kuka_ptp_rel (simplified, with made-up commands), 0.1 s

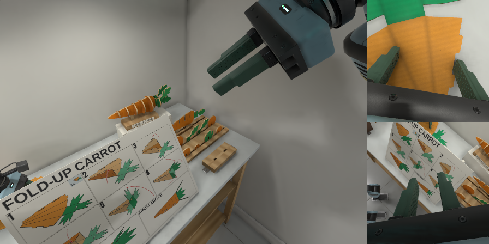R joints 109 26 -38 104 -79 93 -25, 446 -45 1248, 10 72 -68, 94 15 29, 30. L joints 76 73 -70 79 -74 61 -71, 482 490 795, 17 -36 -92, -92 -40 -1, 83. Torso joints 426. Base. Camera 188 1 1351, 81 3 -59, 4 -100 0

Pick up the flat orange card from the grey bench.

L: PTP_REL {A1 0.72, A2 -0.77, A3 -0.07, A4 -1.28, A5 0.16, A6 2.00, A7 0.12}
L: GRIP(78.7)
